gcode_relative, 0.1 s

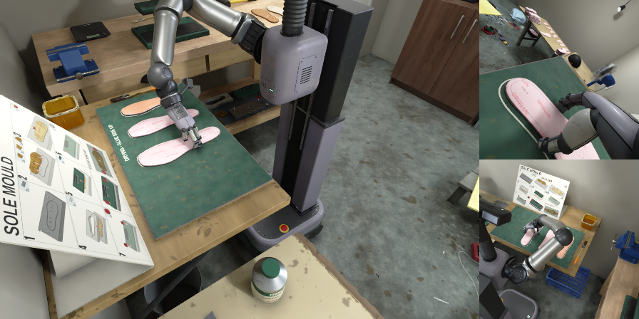R 423 15 26, -3 1 -100, -7 100 1, 57, tips 12 5 104, 20 75 105, 6 75 105, -9 34 51. Base. Camera 642 639 597, -37 -59 -72, -84 54 0

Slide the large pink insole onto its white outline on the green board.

G91 G1 X0.0 Y0.0 Z0.0 A0.0 B0.0 C0.0 S42.4
